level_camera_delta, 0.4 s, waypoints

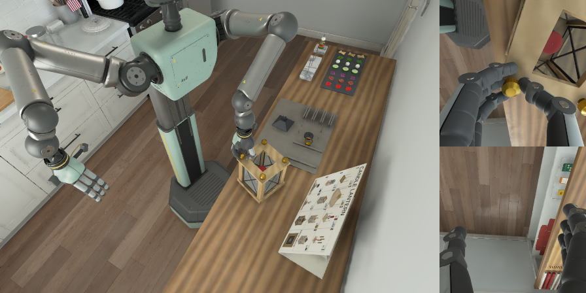R -505 765 431, 0 100 0, 94 -1 -33, 126, tips 0 -75 145, 23 74 147, 0 74 147, -23 74 147. L 50 966 681, 0 100 0, 78 0 -62, 17, tips 0 16 144, 23 -3 144, 0 -18 146, -23 -10 146. Base. Camera 1188, -5 80 60, 100 6 0

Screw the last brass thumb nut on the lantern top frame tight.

R500500500m500500500r500500500 L502500492500609499485t500491496i500499501m500506498r500505498 B500500500
